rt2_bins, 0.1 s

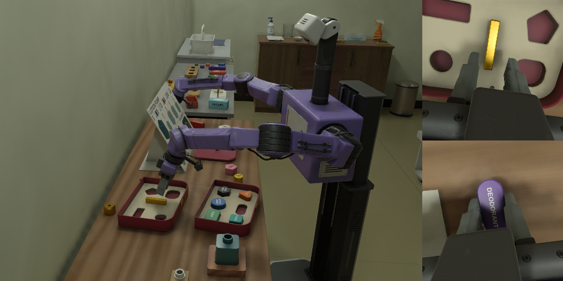R 542 -715 814, 38 -7 -92, -18 -98 0, 31. L 629 75 866, 31 -13 -94, -38 -93 0, 35. Base. Camera 724 1369 1617, -18 -90 -40, -98 19 3

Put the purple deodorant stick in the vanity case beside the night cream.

0 128 128 128 128 128 128 194 128 128 127 128 128 128 160 128 128 128
